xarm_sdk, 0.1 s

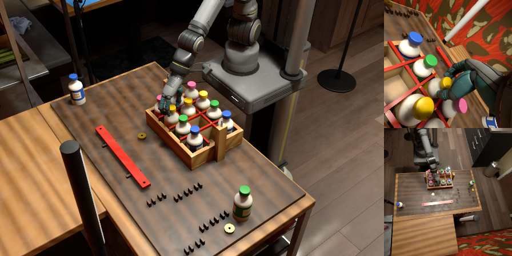R 466 138 136, 1 0 -100, 96 27 1, 36, tips 12 15 104, 20 63 105, 6 64 105. Base. Camera 992 979 977, -43 -59 -68, -81 58 0
arm.set_servo_cartesian([466.2, 137.9, 135.9, 179.7, 0.1, 105.4])
arm.set_gripper_position(384)
arm.move_thumb(12.0, 14.6, 104.5)
arm.move_index(19.8, 63.1, 105.2)
arm.move_middle(5.6, 64.2, 105.3)
base.move(0.0, 0.0, 0.0)

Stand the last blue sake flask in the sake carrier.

arm.set_servo_cartesian([466.7, 138.0, 150.6, 179.7, 0.2, 105.5])
arm.set_gripper_position(382)
arm.move_thumb(12.7, 14.8, 104.5)
arm.move_index(19.8, 63.2, 105.2)
arm.move_middle(5.7, 63.7, 105.3)
base.move(0.0, 0.1, 0.0)
